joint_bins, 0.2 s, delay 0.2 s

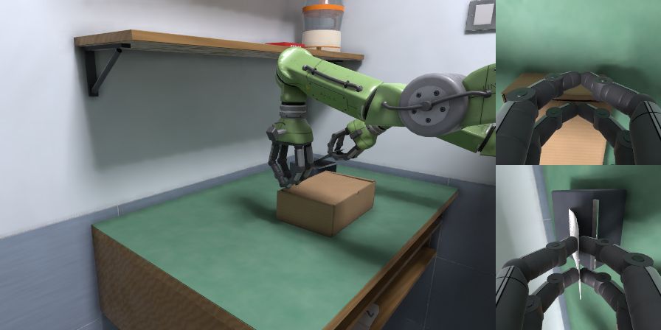R joints -5 -18 35 91 150 67 -5, 609 -195 127, 78 -10 -62, -62 8 -78, 0, tips 18 -6 146, 18 6 146, -18 6 146, -18 -6 146. L joints -6 -2 64 44 130 136 -43, 543 147 123, 0 -1 -100, 100 3 0, 0, tips 18 8 146, 18 -5 146, -18 -6 146, -18 6 146. Torso joints 701. Base. Camera 97 794 366, 65 -72 -26, -74 -67 1

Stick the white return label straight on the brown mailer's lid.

101 114 123 144 104 117 159 0 128 128 128 128 128 128 128 128 128 128 128 128 128 128 128 128 128 128 128 1 128 128 128 128 128 128 128 128 128 128 128 128 128 128 128 128
